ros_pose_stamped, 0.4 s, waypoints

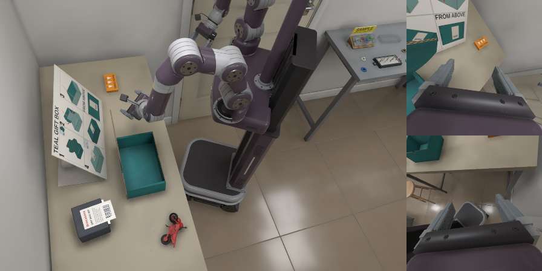R 280 -213 180, 34 59 -73, 73 -66 -19, 94. L 458 214 205, 59 -52 -62, -35 -85 39, 88. Base. Camera 138 970 1270, 0 -54 -84, -97 -21 14
right_pose: {position: {x: 0.2800, y: -0.2127, z: 0.1799}, orientation: {x: -0.864, y: -0.345, z: -0.289, w: 0.225}}
right_gripper: {position: 0.0940}
left_pose: {position: {x: 0.4583, y: 0.2140, z: 0.2053}, orientation: {x: 0.894, y: -0.093, z: 0.357, w: 0.253}}
left_gripper: {position: 0.0880}
base: {forward: 0.0000, left: 0.0000, turn_left: 0.000}

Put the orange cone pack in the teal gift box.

right_pose: {position: {x: 0.2808, y: -0.2131, z: 0.1839}, orientation: {x: -0.864, y: -0.345, z: -0.290, w: 0.225}}
left_pose: {position: {x: 0.5344, y: 0.1296, z: 0.1973}, orientation: {x: 0.867, y: -0.278, z: 0.321, w: 0.261}}
base: {forward: 0.0001, left: 0.0001, turn_left: 0.000}
